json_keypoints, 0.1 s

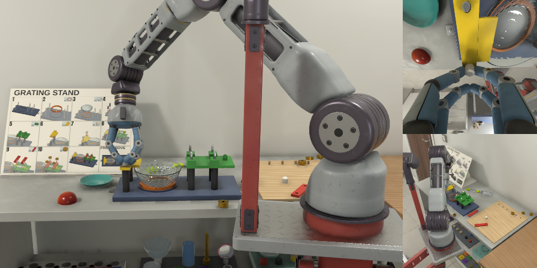R 487 539 954, -38 -8 -92, 19 -98 0, 11, tips 18 -13 146, 18 14 146, -18 6 144, -18 -6 143. Base. Camera -589 170 1281, 96 14 -22, 15 -99 0
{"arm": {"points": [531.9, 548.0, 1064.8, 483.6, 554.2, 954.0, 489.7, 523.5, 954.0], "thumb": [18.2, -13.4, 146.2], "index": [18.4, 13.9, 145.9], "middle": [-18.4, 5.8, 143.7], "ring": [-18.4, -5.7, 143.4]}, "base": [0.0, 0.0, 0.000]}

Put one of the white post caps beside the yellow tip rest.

{"arm": {"points": [531.6, 548.5, 1063.2, 484.5, 549.2, 952.3, 488.4, 529.6, 952.4], "thumb": [18.2, -2.4, 141.6], "index": [18.4, -2.1, 138.8], "middle": [-18.4, -3.0, 139.2], "ring": [-18.4, 3.0, 138.9]}}
